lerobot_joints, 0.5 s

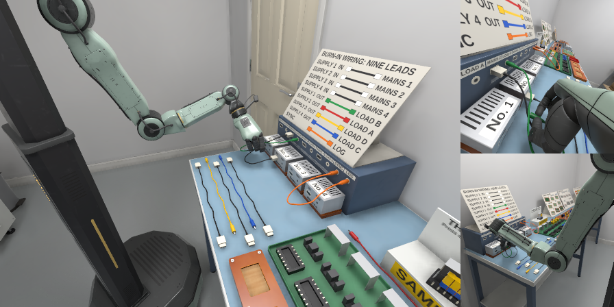R joints 31 15 94 -39 -94 92, 487 -394 54, 24 -18 -96, -58 -82 1, 0, tips 23 43 128, 25 66 131, 8 54 76, -14 52 67. Torso joints 711. Base. Camera -209 -826 547, 64 55 -53, 63 -77 -4
{"j1.pos": 30.7, "j2.pos": 14.7, "j3.pos": 94.1, "j4.pos": -38.7, "j5.pos": -93.9, "j6.pos": 92.3, "grip.pos": 0, "thumb_x.pos": 22.9, "thumb_y.pos": 43.1, "thumb_z.pos": 128.0, "index_x.pos": 24.7, "index_y.pos": 65.8, "index_z.pos": 130.5, "middle_x.pos": 8.4, "middle_y.pos": 53.9, "middle_z.pos": 75.7, "ring_x.pos": -13.9, "ring_y.pos": 51.7, "ring_z.pos": 67.1, "t1.pos": 711.4, "forward.pos": 0.0, "left.pos": 0.0, "turn_left.pos": 0.0}

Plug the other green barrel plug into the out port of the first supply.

{"j1.pos": 30.5, "j2.pos": 14.4, "j3.pos": 91.7, "j4.pos": -38.1, "j5.pos": -90.8, "j6.pos": 93.4, "grip.pos": 0, "thumb_x.pos": 24.6, "thumb_y.pos": 61.4, "thumb_z.pos": 118.3, "index_x.pos": 28.7, "index_y.pos": 47.7, "index_z.pos": 119.8, "middle_x.pos": 8.4, "middle_y.pos": 54.9, "middle_z.pos": 74.7, "ring_x.pos": -13.9, "ring_y.pos": 52.7, "ring_z.pos": 66.1, "t1.pos": 711.4, "forward.pos": 0.1, "left.pos": 0.0, "turn_left.pos": 0.0}
